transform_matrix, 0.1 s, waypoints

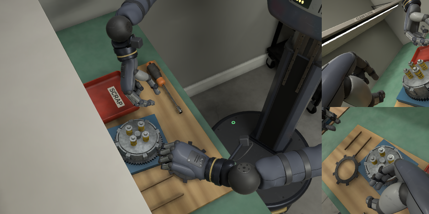R 468 -256 159, -36 64 -68, 90 4 -43, 20, tips 15 30 124, 23 64 125, 6 64 125, -10 40 66, -21 39 60. L 612 -91 181, 15 -60 -79, -19 76 -62, 13, tips 15 -27 124, 15 -66 125, 7 -43 74, -10 -40 66, -21 -39 60. Base. Camera 999 203 1117, -44 -36 -82, -63 78 0
right matrix: 0.247 0.901 -0.356 0.468 0.767 0.043 0.641 -0.256 0.593 -0.431 -0.680 0.159; gripper: 0.020; thumb: 0.015 0.030 0.124; index: 0.023 0.064 0.125; middle: 0.006 0.064 0.125; ring: -0.010 0.040 0.066; little: -0.021 0.039 0.060
left matrix: -0.971 -0.190 0.146 0.612 -0.240 0.764 -0.599 -0.091 0.002 -0.617 -0.787 0.181; gripper: 0.013; thumb: 0.015 -0.027 0.124; index: 0.015 -0.066 0.125; middle: 0.007 -0.043 0.074; ring: -0.010 -0.040 0.066; little: -0.021 -0.039 0.060
base: 0.000 0.000 0.000

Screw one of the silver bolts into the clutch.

right matrix: -0.076 0.910 -0.408 0.480 0.809 0.296 0.508 -0.255 0.583 -0.292 -0.758 0.158; thumb: 0.015 0.029 0.124
left matrix: -0.971 -0.190 0.146 0.613 -0.240 0.764 -0.598 -0.092 0.002 -0.616 -0.788 0.181; middle: 0.006 -0.043 0.073; little: -0.021 -0.039 0.059
